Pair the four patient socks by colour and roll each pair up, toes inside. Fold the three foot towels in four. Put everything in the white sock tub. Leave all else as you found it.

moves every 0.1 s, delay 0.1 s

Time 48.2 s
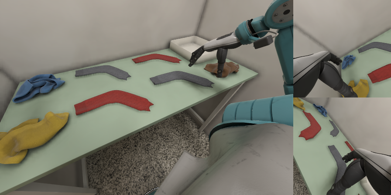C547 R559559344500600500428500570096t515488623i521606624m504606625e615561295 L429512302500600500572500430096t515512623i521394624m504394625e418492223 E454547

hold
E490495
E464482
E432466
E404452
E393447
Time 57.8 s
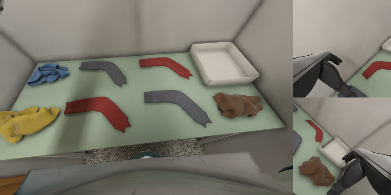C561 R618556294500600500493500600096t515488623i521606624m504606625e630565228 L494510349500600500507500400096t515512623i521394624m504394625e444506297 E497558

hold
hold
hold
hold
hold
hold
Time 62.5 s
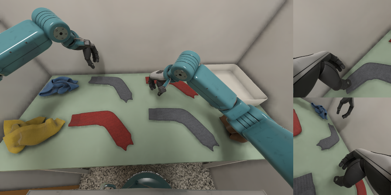C552 R508591337500600500444500583033t515523624i521571625m504572625e581574286 L431573367500600500498500400038t516480624i521427626m504426625e388539285 E500552

R461505509 L487521508
R461504509501502501500e470492511 L487521508
R461503508501502501500 L488521508
R461503508501502500500 L489521508
R460503507500502500500 L489521508
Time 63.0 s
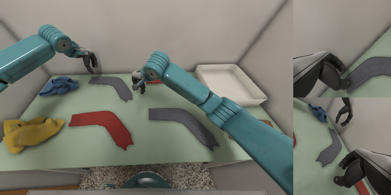C552 R487593341500600500447500585033t515523624i521571625m504572625e564572292 L424585371500600500498500400038t516480624i521427626m504426625e387543284 E500552

R462502506500503500500e467489505 L490520508
R466502505e474483507 L491517507
R474500504501502501500e483481508 L494513505
R483500503e490484506 L496509503
R492500502e495491503 L498505502
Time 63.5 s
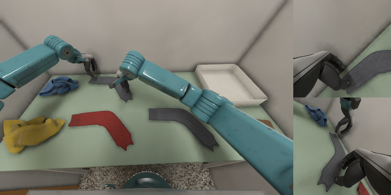C552 R470594344500600500450500587033t515523624i521571625m504572625e548564295 L420593375500600500498500400038t516480624i521427626m504426625e389547284 E500552

R497500501e498497501
R500500500500500500500
hold
hold
R500503500 L500502500
R499506500e502498502 L500506500
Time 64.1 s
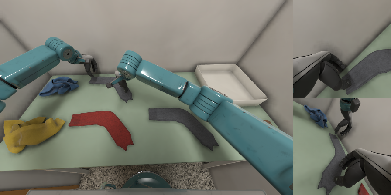C553 R471599343500600500450500587033t515523624i521571625m504572625e550567295 L423599373500600500498500400038t516480624i521427626m504426625e392552282 E500552

R498511500e504495503 L500511500
R499513501e504494503 L500514500
R499515501e503495502 L501515500
R499515501e503495502 L500514500
R499512500e502496502 L500512501
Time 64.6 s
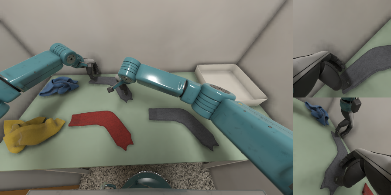C552 R467601345500600500450500587033t515523624i521571625m504572625e548560297 L420601375500600500498500400038t516480624i521427626m504426625e390550284 E500552

R499508500e501496502 L500508500
L500504500
hold
R500500500
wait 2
L500500500
R500501500 L500501500
